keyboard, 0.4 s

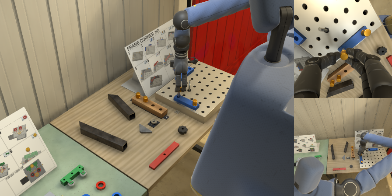R 162 1111 1478, 0 100 -4, 10 -4 -99, 12, tips 0 -18 176, 15 18 177, -15 16 177. Base. Camera 1238, 0 63 78, 100 0 0

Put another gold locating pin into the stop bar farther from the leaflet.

> f2 s1 x12
